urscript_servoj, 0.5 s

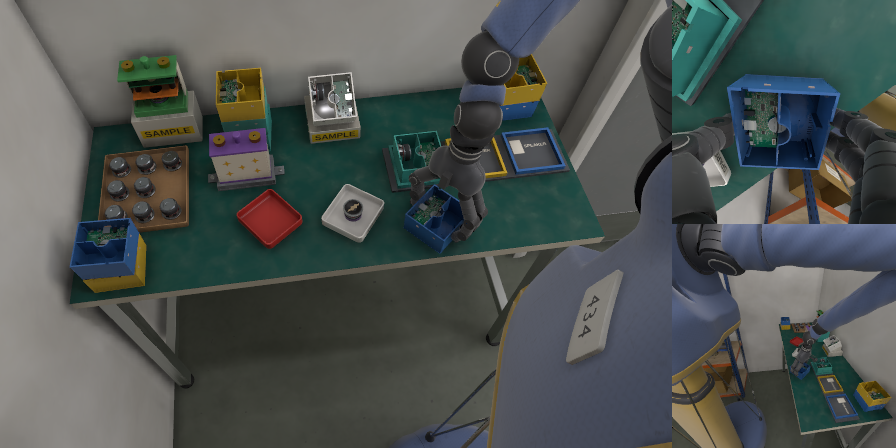R joints 56 96 -115 131 -30 -25 -49, 252 -502 44, 7 14 -99, -89 45 0, 92, tips 0 -60 177, 15 55 178, -15 55 178. Torso joints 894. Base. Camera 287 126 980, 15 -50 -85, -96 -27 -1
servoj([0.9724, 1.6733, -2.0105, 2.2827, -0.5174, -0.4393, -0.8475])
rq_move(100)
set_thumb([0.000, -0.060, 0.177])
set_index([0.015, 0.055, 0.178])
set_middle([-0.015, 0.055, 0.178])
set_torso([0.894])
set_base([0.000, 0.000, 0.0000])

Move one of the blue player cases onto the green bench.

servoj([0.9798, 1.7004, -1.9828, 2.3097, -0.5582, -0.4352, -0.8319])
rq_move(68)
set_thumb([0.000, -0.069, 0.177])
set_index([0.015, 0.066, 0.178])
set_middle([-0.015, 0.066, 0.178])
set_base([0.000, 0.000, -0.0005])
